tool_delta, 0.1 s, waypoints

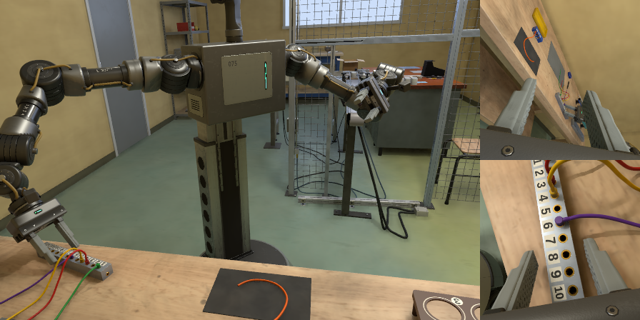R -442 465 649, 58 77 -27, -43 0 -90, 50. L 339 226 921, -55 19 -81, -51 -85 14, 50. Camera 494, -2 36 93, 100 5 0

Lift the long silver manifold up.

R496499504499501500500 L500500499500500500500
